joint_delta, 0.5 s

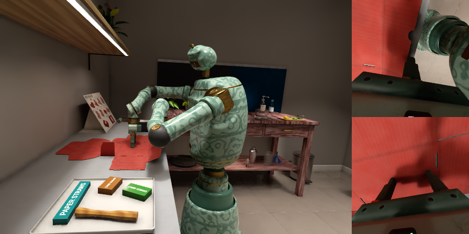R joints 103 19 -109 94 115 -85 100, 487 -59 15, 0 0 -100, -1 -100 0, 80. L joints 71 22 -75 127 128 -138 61, 318 57 45, -10 0 -100, -100 1 10, 0. Torso joints 272. Base. Camera 383 1104 384, -12 -98 -17, -99 11 5

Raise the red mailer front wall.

R490500498498493506495501 L437501494504431492489500 T499 B500500500
